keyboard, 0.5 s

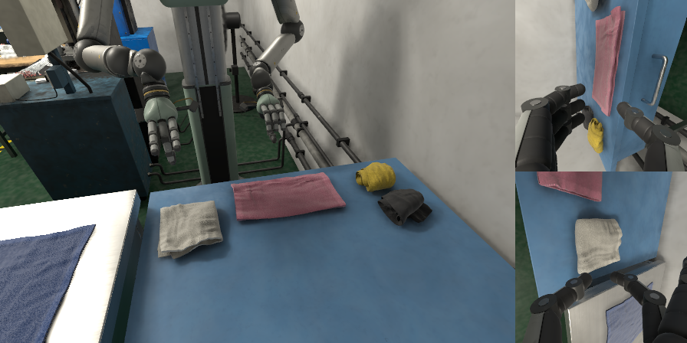R -224 378 540, 20 79 -58, 25 -61 -75, 24, tips 0 -22 145, 23 102 129, 0 20 146, -23 103 129. L 47 435 751, 17 41 -89, -7 91 41, 43, tips 0 31 145, 23 -30 146, 0 -30 146, -23 -30 146. Base. Camera 1378, -1 62 78, 100 2 0

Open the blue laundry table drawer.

R> r1 x1 L> f25
